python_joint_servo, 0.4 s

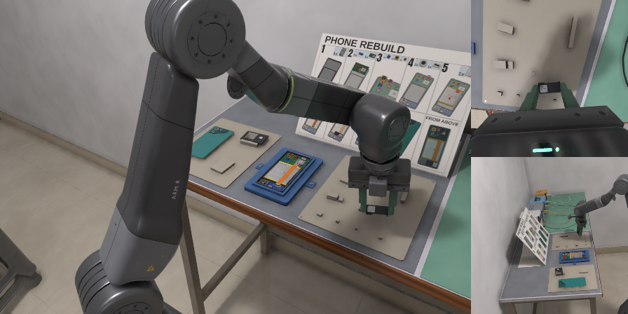R joints 24 32 83 0 55 140, 517 -278 46, 16 -7 -99, 27 -96 11, 43. Torso joints 381. Base. Camera -126 -405 602, 65 50 -57, 58 -82 -6
arm.servo_j([0.424, 0.566, 1.451, -0.002, 0.952, 2.436])
arm.gripper.move(0.043)
torso.move(0.381)
base.move(0.000, 0.000, 0.000)

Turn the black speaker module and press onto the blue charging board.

arm.servo_j([0.388, 0.490, 1.559, -0.001, 0.816, 2.179])
arm.gripper.move(0.039)
